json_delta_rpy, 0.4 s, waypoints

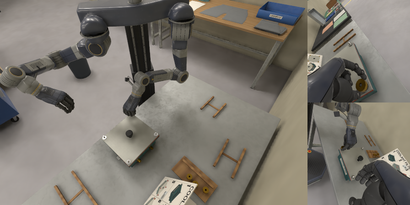R 267 -436 322, 0 -1 -100, 26 97 -1, 40, tips 15 19 124, 21 74 126, 4 74 125, -13 75 122, -28 76 109. L 240 -136 128, 0 0 -100, -60 80 0, 4, tips 0 -35 124, 31 -63 125, 7 -45 70, -10 -42 63, -22 -41 56. Base. Camera 855 -88 916, -64 10 -76, 22 97 -5

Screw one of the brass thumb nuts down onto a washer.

{"right": {"position": {"x": -0.1, "y": 0.1, "z": 0.1}, "thumb": {"thumb_x": 0.1, "thumb_y": -0.2, "thumb_z": 0.0}, "index": {"index_x": 0.0, "index_y": -0.5, "index_z": 0.0}, "middle": {"middle_x": 0.0, "middle_y": -0.1, "middle_z": -0.1}, "ring": {"ring_x": 0.0, "ring_y": 0.1, "ring_z": 0.0}, "little": {"little_x": -0.4, "little_y": 0.4, "little_z": -0.1}}, "left": {"position": {"x": -0.1, "y": 0.3, "z": -0.1}, "grip": 0.20, "thumb": {"thumb_x": 12.6, "thumb_y": 11.9, "thumb_z": 0.0}, "index": {"index_x": -13.8, "index_y": -9.4, "index_z": -0.4}, "middle": {"middle_x": -0.1, "middle_y": -0.1, "middle_z": -0.8}, "ring": {"ring_x": 0.0, "ring_y": 0.0, "ring_z": 0.2}, "little": {"little_x": 0.8, "little_y": -0.1, "little_z": -0.8}}, "base": {"forward": -0.1, "left": -0.1, "turn_left": 0.0}}
